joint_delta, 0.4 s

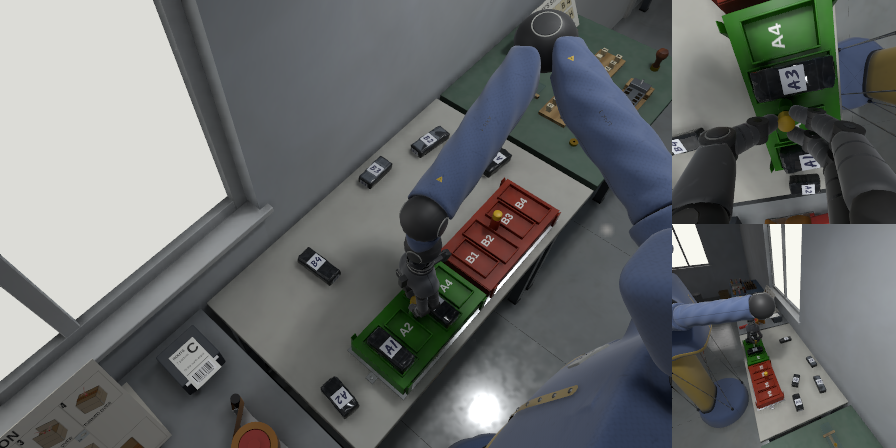R joints 101 24 -111 131 -71 -4 26, 518 -39 144, 1 -1 -100, -98 18 -1, 11, tips 0 -18 176, 15 16 178, -15 15 178. Torso joints 757. Base. Camera 153 425 1402, 44 -31 -84, -64 -76 -6

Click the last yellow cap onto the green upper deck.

R497503498499502498490489t500512495i500488495m500491497 B500500500
